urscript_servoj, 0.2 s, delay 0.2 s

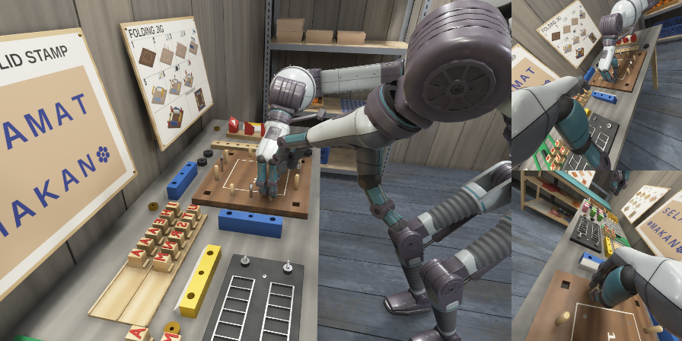R joints 110 34 -74 106 69 -60 16, 747 61 54, 4 6 -100, 58 81 8, 0, tips 21 47 153, 34 69 155, 9 66 155. L joints 165 67 -123 102 125 -60 -35, 712 337 212, 0 0 -100, -50 86 0, 119, tips 21 44 131, 30 -158 132, 6 -159 133. Torso joints 289. Camera 893 695 479, -14 -86 -50, -99 15 1
servoj([1.9265, 0.6011, -1.2938, 1.8513, 1.2028, -1.0488, 0.2867]) # right
rq_move(255) # right
set_thumb([0.021, 0.047, 0.153]) # right
set_index([0.034, 0.069, 0.155]) # right
set_middle([0.009, 0.066, 0.155]) # right
servoj([2.8825, 1.1718, -2.1443, 1.7767, 2.1762, -1.0405, -0.6037]) # left
rq_move(0) # left
set_thumb([0.021, 0.044, 0.131]) # left
set_index([0.030, -0.158, 0.132]) # left
set_middle([0.006, -0.159, 0.133]) # left
set_torso([0.289])

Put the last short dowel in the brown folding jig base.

rq_move(249) # right
set_thumb([0.021, 0.046, 0.153]) # right
set_index([0.034, 0.070, 0.155]) # right
set_middle([0.009, 0.067, 0.154]) # right
set_thumb([0.021, 0.036, 0.138]) # left
set_index([0.030, -0.151, 0.140]) # left
set_middle([0.006, -0.151, 0.140]) # left
